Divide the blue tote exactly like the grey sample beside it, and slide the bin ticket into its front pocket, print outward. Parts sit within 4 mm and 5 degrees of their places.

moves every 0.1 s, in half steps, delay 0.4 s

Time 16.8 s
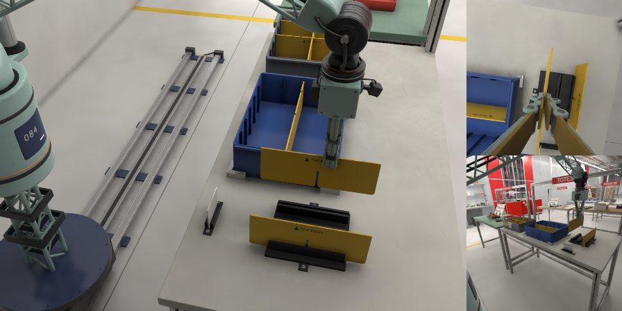C541 R558691473501600500476500403003e453566509

R505500610
R504498610
R504498610
R504498610
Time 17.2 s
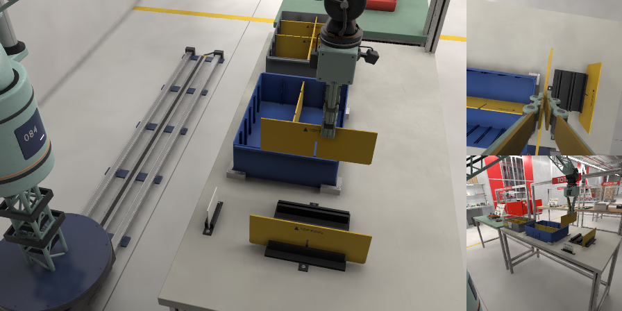C541 R559685494500600499476499403003e452558521

R504500610
R505500610
R505498610500500502500
R503498608
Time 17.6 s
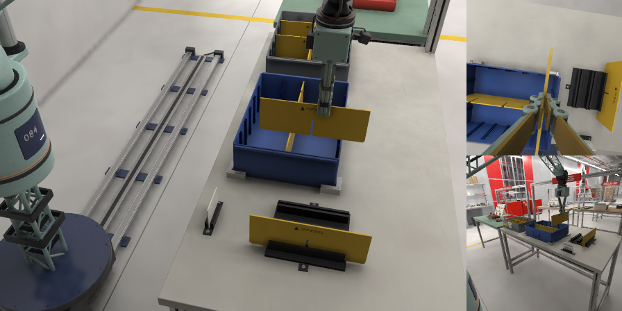C541 R560685517500600499476499403003e452554534

R504500610
R504500610
R505500610
R504498610
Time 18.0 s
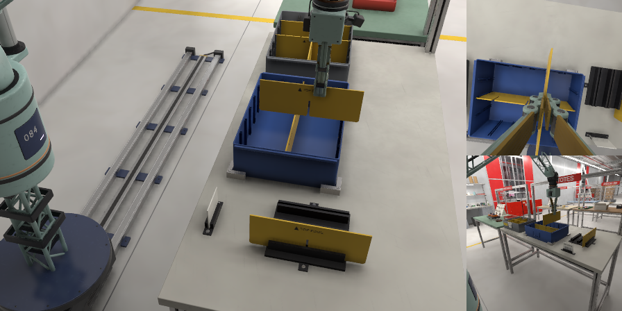C541 R560685540500600499476499403003e453553547

R505502604
R504510596
R503520574
R501528544
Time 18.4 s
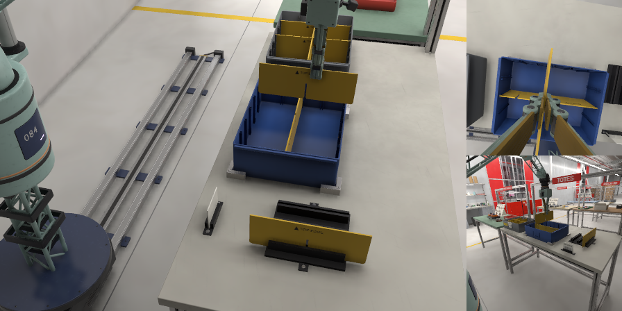C541 R561685563499600498476498403003e453554560

R500522520
hold
R500500500
hold
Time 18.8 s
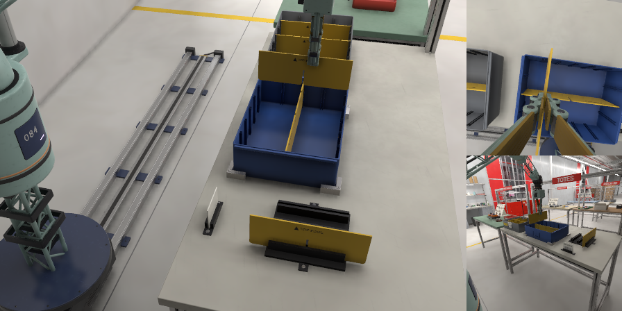C541 R561687583499600498476497403003e454557571

hold
R500508500
R500516500
R500526502
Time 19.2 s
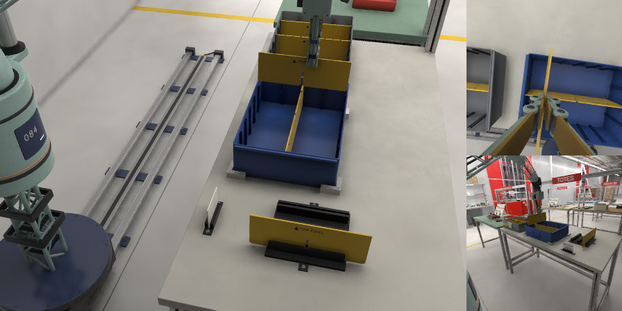C541 R561690585499600499476499403003e455558572

R500528500
R500532500502500498500
R500534500
R500542500
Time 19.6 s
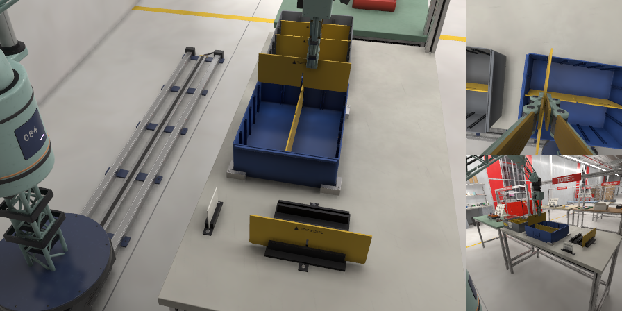C541 R562691585499600499476499403003e455559572

R500552500
R500560500
R500560500
R500560500
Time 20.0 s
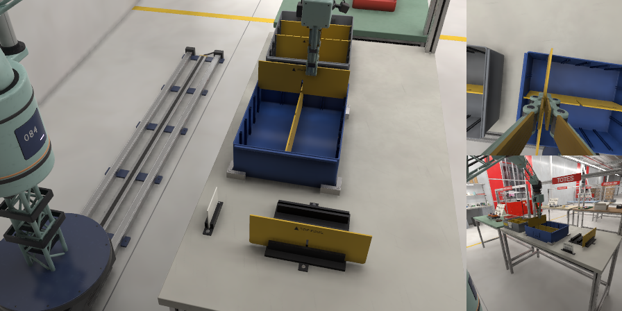C541 R561698585500600500476500403003e457561572

R498558500
R500550500
R500538500
R500520500
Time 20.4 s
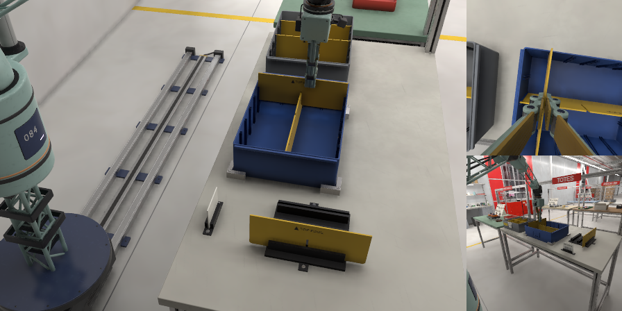C541 R562710585500600500476500403003e460567573

hold
hold
R500502500500500500534
hold
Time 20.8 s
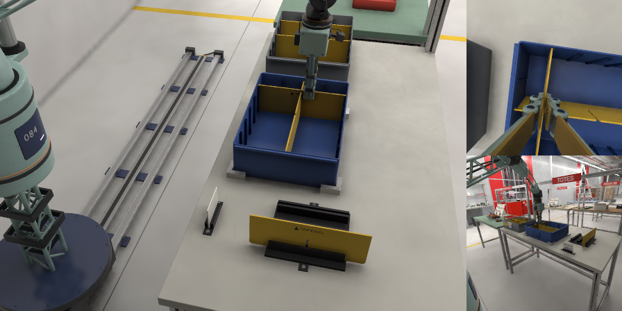C541 R562721585500600500476500403003e463573573

hold
hold
hold
hold
R500494500
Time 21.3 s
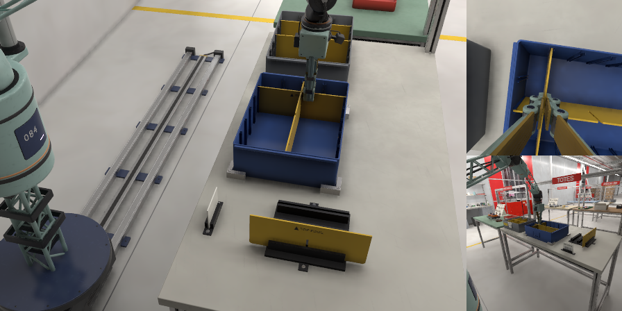C541 R562722585500600500476500403007e463573573

R500472500
R500446498
R498422482
R497414458
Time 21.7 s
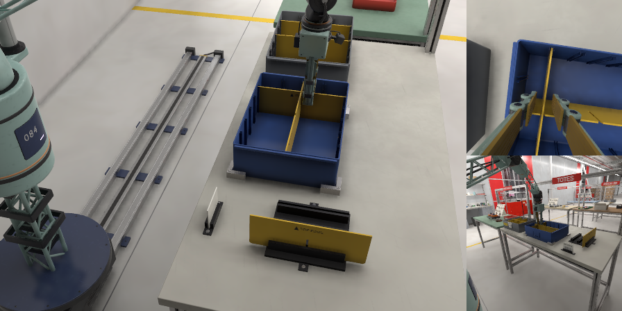C541 R562722585500600500476500403040e463573573

R493432424
R492460400
R490490386
R490498384
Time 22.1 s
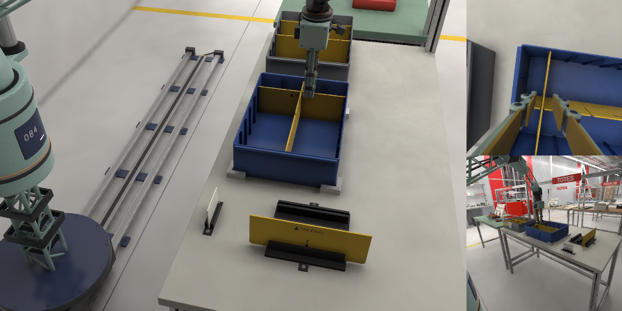C541 R561712584500600500476500403040e460567572

R490500384
R490500384
R490500384
R490500384
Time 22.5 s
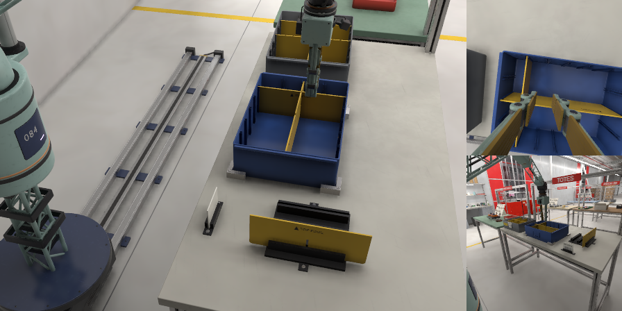C541 R560702565500600500476500403040e457560561

R490502384
R490500384
R490500386
R490500384
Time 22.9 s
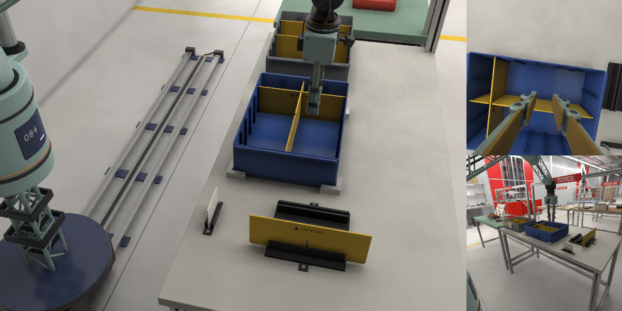C541 R558702541500600501476501403040e456559546

R490502384
R490500384
R490500384
R490500384
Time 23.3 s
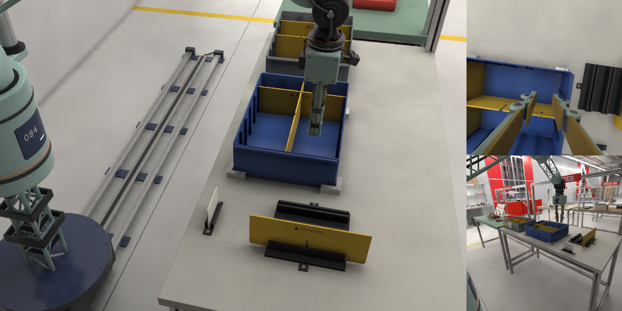C541 R556702517500600501476501403040e455559533

R490500384
R490502386
R492500386
R492500386
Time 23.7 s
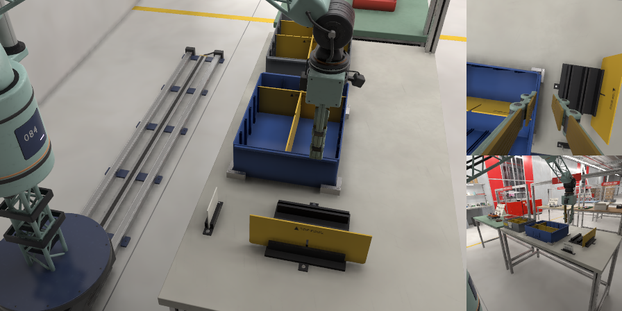C541 R554702493500600501476501403040e454562519

R490504386
R489512391
R492526404
R492542422
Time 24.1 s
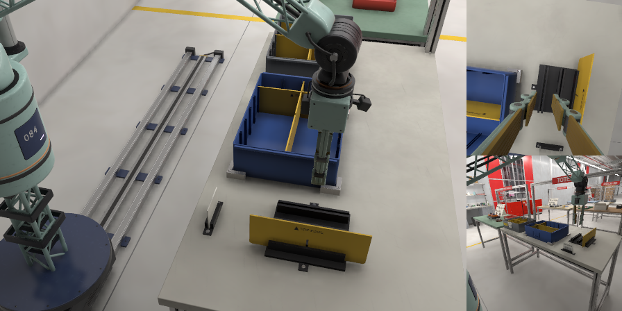C541 R553702469499600501476501403040e453568505

R498560452
R500570480
R502564498
R500548502
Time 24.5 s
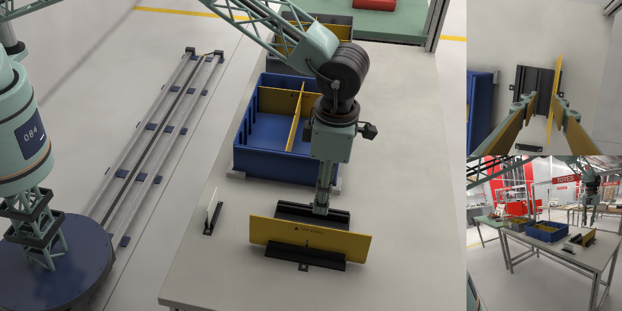C541 R551704446499600501476501403040e452577492

R500524502
hold
hold
hold
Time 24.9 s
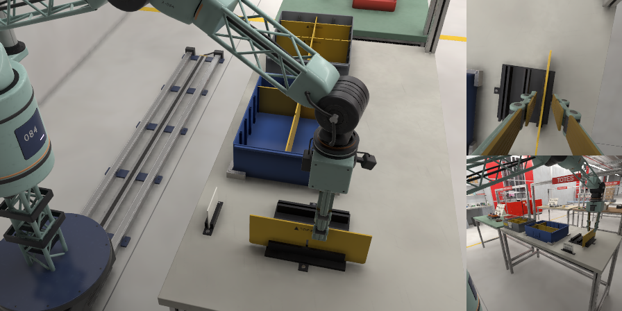C541 R551717440499600501476501403040e454586487

R500500500500500500460
hold
hold
hold
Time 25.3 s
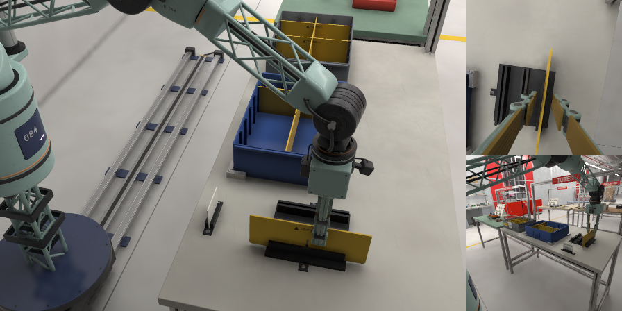C541 R551720440500600500476500403040e454587487

hold
hold
hold
hold
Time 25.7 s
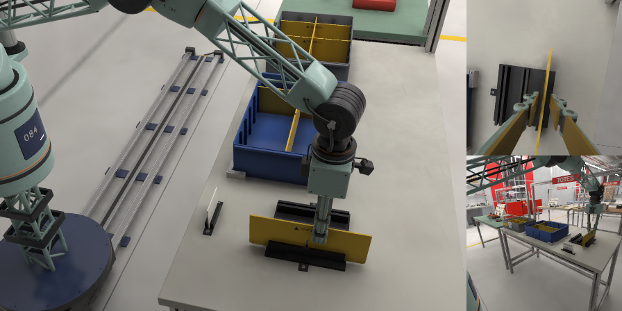C541 R551720440500600500476500403023e454587487

R500496500
R500476500
R500448500
R500416500
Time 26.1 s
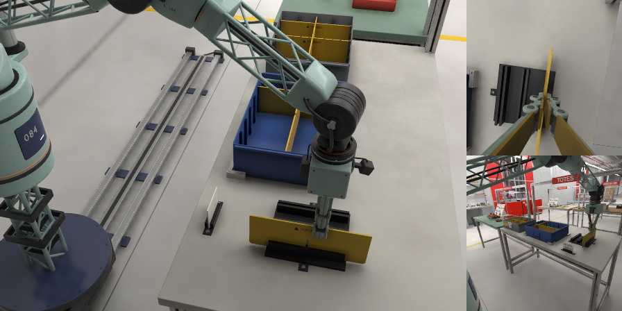C541 R551720440500600500476500403003e454587487

R500398500
R499390504
R500392514
R501412544
